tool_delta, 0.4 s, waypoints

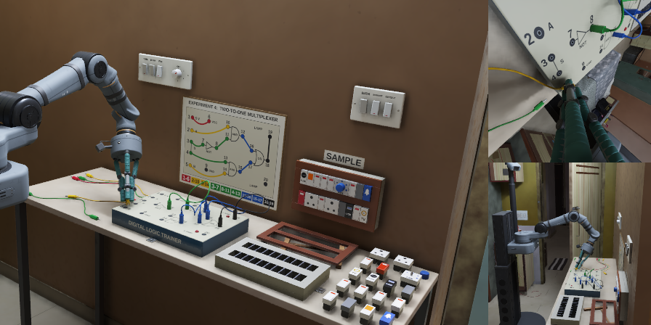R -325 601 1572, 16 77 -61, 94 -32 -15, 15. Base. Camera 682, 2 28 96, 100 -7 0

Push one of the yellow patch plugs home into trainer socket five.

R484510483513519493485
